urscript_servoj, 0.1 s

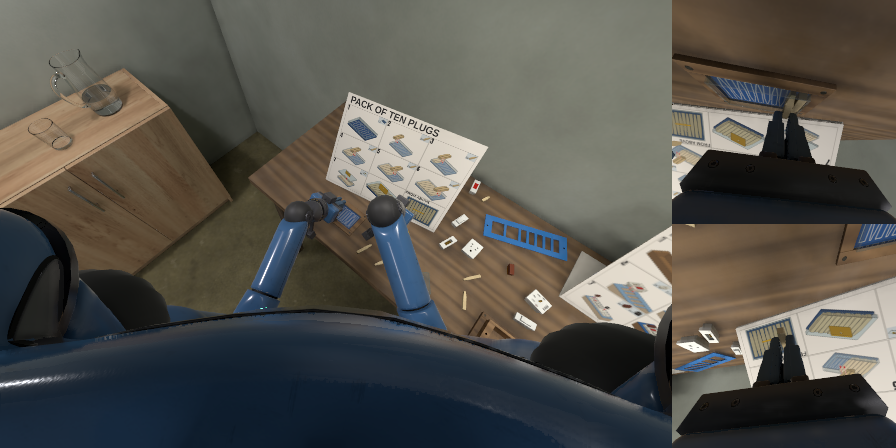R joints -26 -1 116 -31 -94 53, 486 -148 100, 48 -35 -81, 58 81 0, 8. L joints -13 -4 100 22 -51 -29, 540 41 33, 61 -44 -66, 59 81 0, 8. Torso joints 685. Base. Camera 92 7 789, 44 5 -90, 11 -99 0
servoj([-0.4504, -0.0252, 2.0163, -0.5470, -1.6470, 0.9337]) # right
rq_move(233) # right
servoj([-0.2324, -0.0673, 1.7403, 0.3791, -0.8960, -0.5142]) # left
rq_move(233) # left
set_torso([0.685])
set_base([0.000, 0.000, 0.0000])

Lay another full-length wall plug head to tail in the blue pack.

rq_move(235) # right
servoj([-0.2345, -0.0662, 1.7355, 0.3786, -0.8918, -0.5136]) # left
rq_move(217) # left
set_base([0.000, 0.000, 0.0002])
